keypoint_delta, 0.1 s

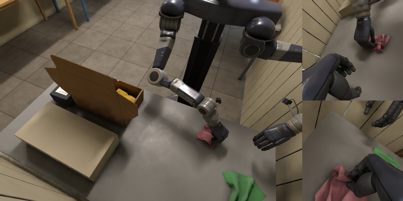R 382 839 374, 1 100 0, 80 0 -60, 0, tips 15 34 124, 21 48 125, 3 48 125, -13 47 122, -28 49 109. L 549 735 313, 0 100 0, 96 0 28, 40, tips 15 -19 124, 21 -74 125, 4 -74 125, -12 -75 122, -28 -77 110. Base. Camera 1642, 3 81 59, 100 -4 0

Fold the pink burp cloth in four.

R500501500499499499499500499t504535484i497480490m502490494r500500500l500500500 L500500500t500500500i500500500m500500500r500500500l500500500 B500500500
